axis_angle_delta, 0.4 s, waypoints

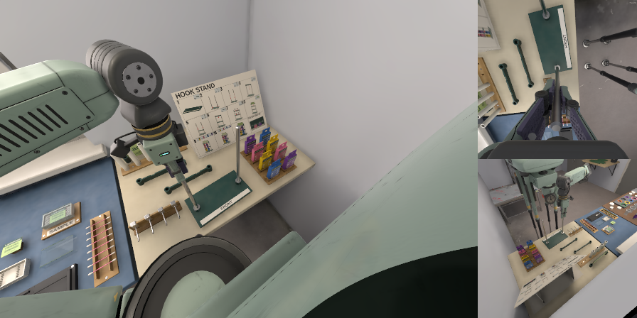R 497 -42 251, 0 0 -100, -99 15 0, 10. Base. Camera 219 -42 591, 53 -35 -77, -56 -83 0

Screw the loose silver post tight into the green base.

position: 0.0 0.0 0.0; rotation: 0.00 0.00 -1.00 11.5; gripper: 0.0
base: 0.0 0.0 0.0
